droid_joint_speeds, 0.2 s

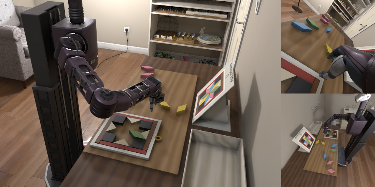R joints 66 45 -83 108 85 -51 -25, 434 -44 98, 0 0 -100, 14 99 0, 31, tips 13 9 105, 13 69 106, 5 36 62, -8 34 55, -18 32 50. Torso joints 648. Base. Camera 554 -1068 824, -15 83 -54, 98 20 3

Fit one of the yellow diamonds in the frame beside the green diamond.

[0.07, -0.72, -0.02, -0.41, -0.33, -0.07, 0.52, 0.61, 0.000, 0.000, 0.000, 0.000, 0.000, 0.000, 0.000, 0.000, 0.000, 0.000, 0.000, 0.000, 0.000, 0.000, 0.000, 0.000, 0.000, 0.000, 0.00]
